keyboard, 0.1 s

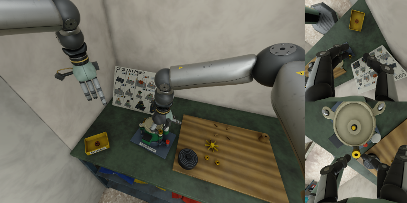R 41 579 376, -1 100 0, 85 1 52, 26, tips 0 -23 145, 23 101 131, 0 21 146, -23 102 130. L -259 393 445, 0 100 0, -51 0 86, 35, tips 0 27 145, 23 -26 146, 0 -26 146, -23 -103 129. Base. Head -1 45. Camera 1617, 0 71 70, 100 0 0

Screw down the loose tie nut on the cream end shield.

R> index 0 -1 2
